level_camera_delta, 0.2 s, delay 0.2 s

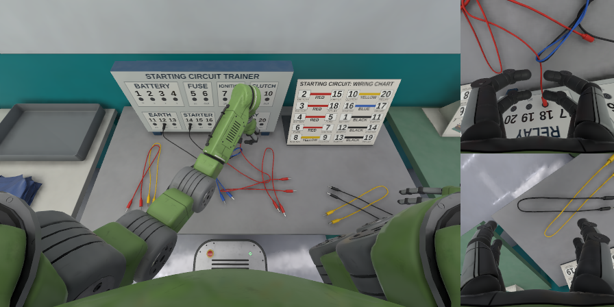R 643 621 153, 3 100 6, -87 0 49, 126, tips 18 -74 147, 18 74 147, -18 74 147, -18 -74 147. L 53 662 455, 3 99 10, -97 0 25, 17, tips 18 16 131, 18 -17 131, -18 -16 131, -18 17 130. Base. Head 0 60. Camera 1600, 0 87 50, 100 0 0

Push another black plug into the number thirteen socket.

R500500501500500500500i500500500m500500500r500500500 L497496464500568501516t500508500i500492499m500492500r500508500 B500500500
